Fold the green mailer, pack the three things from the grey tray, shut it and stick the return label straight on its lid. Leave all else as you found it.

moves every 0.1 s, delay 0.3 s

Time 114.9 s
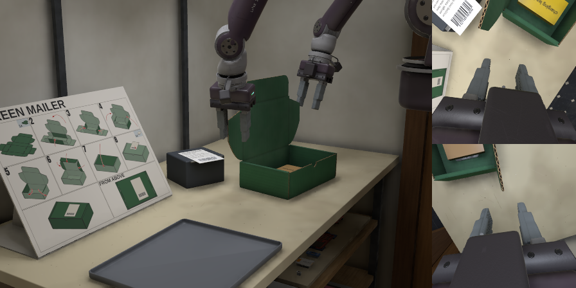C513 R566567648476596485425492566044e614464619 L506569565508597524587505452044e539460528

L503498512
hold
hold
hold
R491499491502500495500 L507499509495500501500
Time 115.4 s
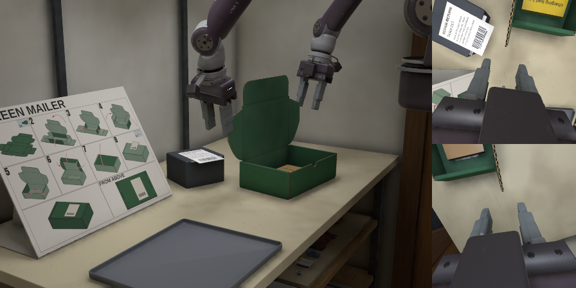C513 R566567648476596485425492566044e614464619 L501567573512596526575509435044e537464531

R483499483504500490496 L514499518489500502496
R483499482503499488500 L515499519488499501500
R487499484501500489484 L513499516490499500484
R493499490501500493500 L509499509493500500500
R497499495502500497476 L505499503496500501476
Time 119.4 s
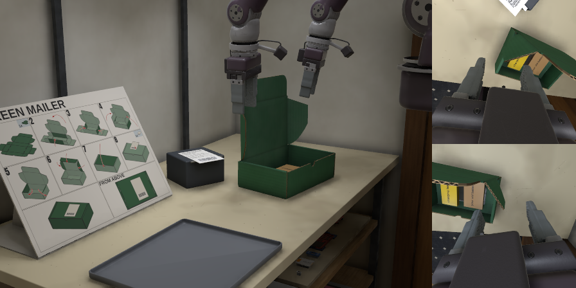C513 R563555635480598503523502597070e613449604 L514555576505599511536488593060e549450536

R504500519503472508500 L483501493503469489500
R502505517502472508500 L484505496503469489500
R498511514502472508500 L487511500503469489500
R494516507502471508500 L492515505503469489500
R492518501502472508500 L497517509503469489500
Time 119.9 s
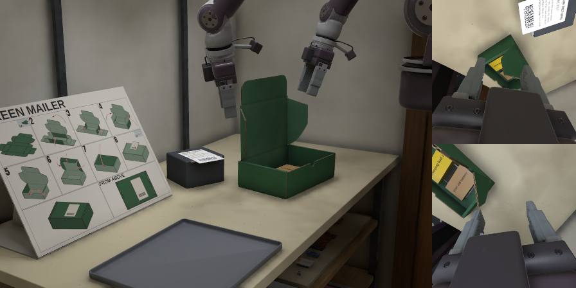C513 R564556645468595494476498597070e617452611 L505556573516596521482481597060e542455532

R493516498502475507500 L499516509503472491500
R494513497502480506500 L501514507503476492500
R497507497502488504500 L501508504502485495500
R500502498501496502500
hold
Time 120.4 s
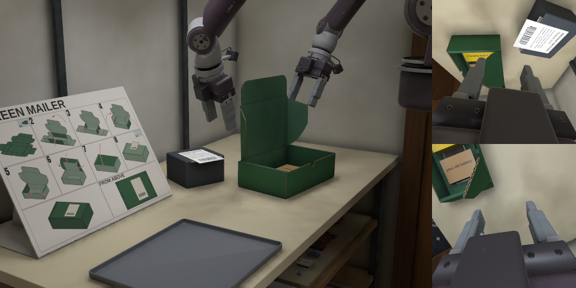C513 R560565647463590478431489572070e616467620 L502565577519591537429487569060e535464530

hold
L501499500500500500500
L501499500
R500499499
hold
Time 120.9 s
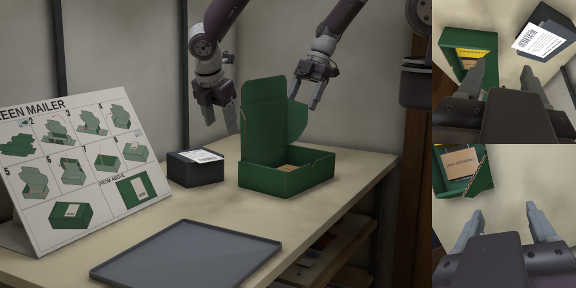C513 R560566647462590478429487569070e616468620 L502565577519591538425488565060e534465530

hold
hold
R495499493 L509501510501501499500
R490499488500501500500 L518504520502501498494
R488499484 L523504520503501495500
R490499481 L524502514503501493492
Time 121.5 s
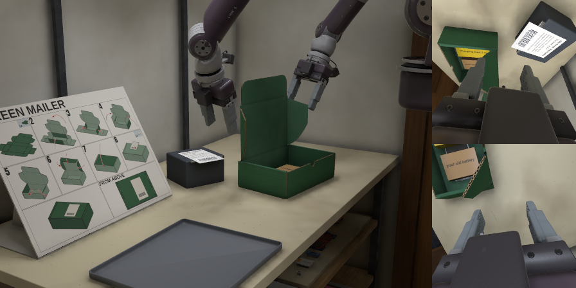C513 R560566647462590478429487570070e616468620 L502565578519590538425488565060e534465530

R493500478 L526501510503500495500
R495500478 L527501510502500497493
R498500483 L524501510
R500501487 L518501511500500498494
R501501493 L510500510
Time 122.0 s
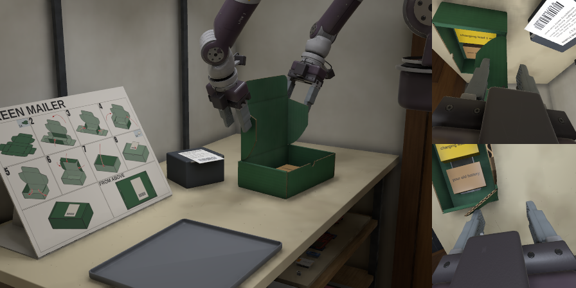C513 R554566636462590478430487570070e612466614 L515568587527587542425491566039e538466536

L503499509500500499487
L499499506
L498499504500500500479
L498499503
R501499499 L499499502501500501500
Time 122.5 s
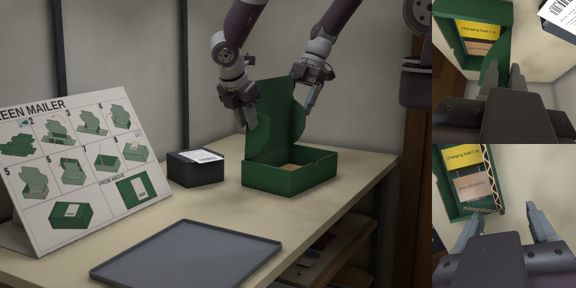C513 R554566633462590478430488570070e612465613 L520568592529586541425493566021e540466539

R503502497 L502500499504500505500
R506506494 L506501496508499509500
R509510491 L510502492511499513500
R511513490 L513504489513500515500
R511516490e501503500 L514506488515501516500e514500485
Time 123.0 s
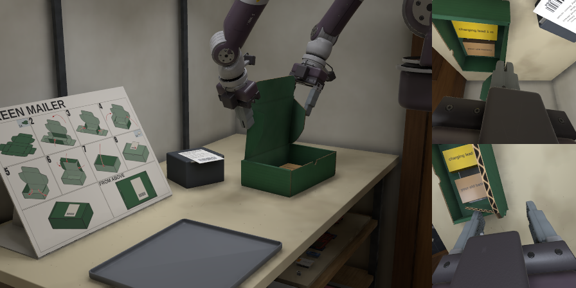C513 R554567632462590478430488570070e612465612 L520568592525586544426488566003e540466539

R511518491 L515508487515501517500
R509519492 L515510488515501517500
R508515494 L514511489515501517500
R514498500 L512511491513501515500
R521477505 L509510493511500512500
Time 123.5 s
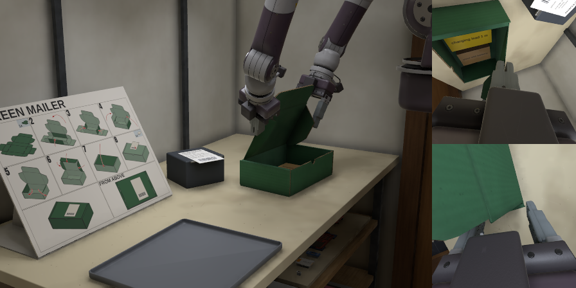C513 R560577627462590478430488570070e612469612 L526571586498573568437447556003e550466529

R520456499499499498500 L506506495506500506500
R515446487498498495500
R509441479498498494500 L502500499500501500500
R502445474498498494500
R483464468498497494500
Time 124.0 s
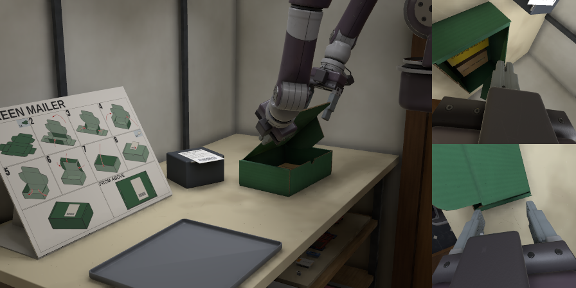C513 R568563626464591477429490569070e619456609 L529575583486560579448428546003e554474525

R464485463498497493500 L501500500
R453499461498497493500
R452503462498498495500
R457504465498498496500
R464504471498498497514
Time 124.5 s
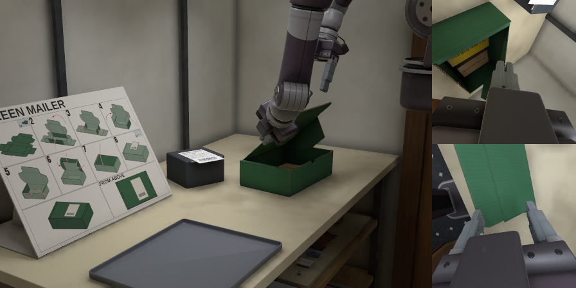C513 R556548610476593473425500567070e613448598 L530575583486560579449428546003e554475525

R477508481498499498500 L500500501500500499500
R488512490499500499500
R497508497
R499502499500500500500
hold
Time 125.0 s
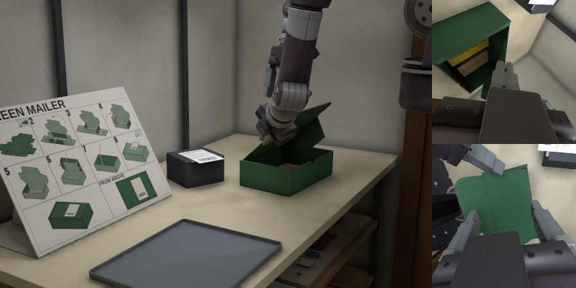C513 R541552597482594470424506565084e602455593 L529575583486560579448428546003e554474525

hold
R509506500500497501500
R517512499500494501500
R517515496
R514515493
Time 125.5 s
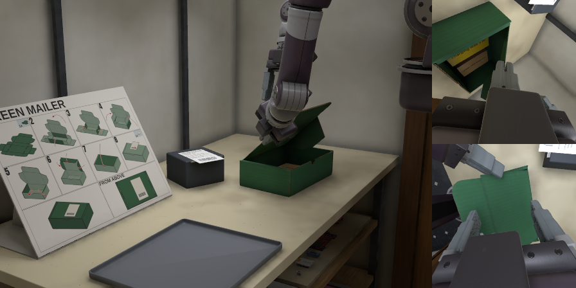C513 R540554597483594470424506564084e600457593 L529575583486560579448428546003e554474525

R510515492
R510517492
R511519492
R513522491
R509523495 L500497501
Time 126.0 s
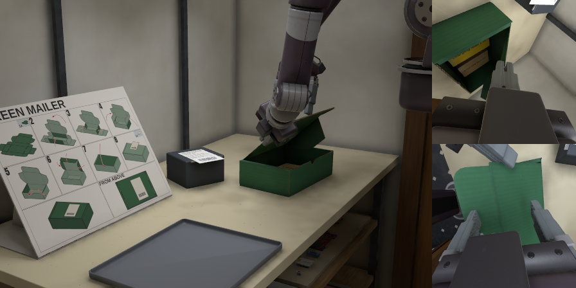C513 R547562594483594469421506561084e601458593 L530576583486560579449428546003e554475525

R503523499
R495521505
R491519508
R489514510
R488510510
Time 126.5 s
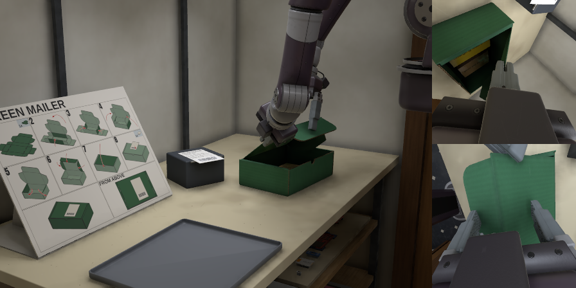C513 R549572593484594469421506561084e600464594 L530576583486560579449427546003e554475525

R489506510501500501500
R490503508
R493501506
R497501502500500501483 L503499499500501499521
R502500498499499499500
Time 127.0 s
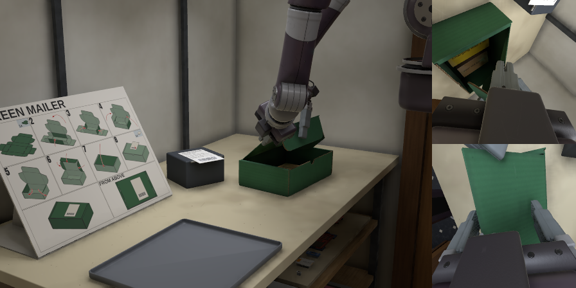C513 R543577597485594468421508560085e596472597 L529575583486560579448428546003e554475525

R505500495498498498500 L502499498
R506501495 L497497491
R505502496500500500500 L493495481
R506504496502502503500 L489492471
R506507496505503506500 L487490468499500499500
